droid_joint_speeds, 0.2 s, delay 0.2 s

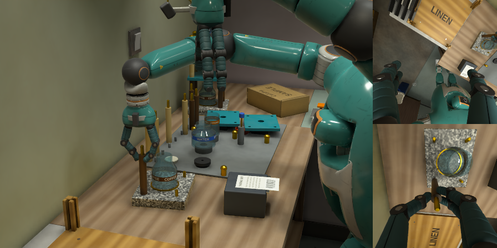R joints 105 50 -88 65 -74 83 52, 595 -198 143, -2 3 -100, -96 28 3, 9, tips 0 -14 145, 12 11 146, -12 14 146. L joints 138 56 -85 62 -60 115 -49, 491 187 468, 0 0 -100, 0 -100 0, 126, tips 0 75 145, 12 -74 147, -12 -74 147. Torso joints 462. Base. Camera 671 1088 703, -14 -93 -34, -99 16 -1

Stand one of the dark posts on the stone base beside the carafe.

[0.00, 0.00, 0.00, -0.01, 0.00, 0.00, 0.00, 0.89, 0.000, -0.067, 0.022, 0.000, 0.056, 0.018, 0.000, 0.063, 0.018, 0.00, 0.00, 0.00, 0.00, 0.00, 0.00, 0.00, 0.00, 0.000, 0.000, 0.000, 0.000, 0.000, 0.000, 0.000, 0.000, 0.000, 0.000, 0.000, 0.000, 0.00]
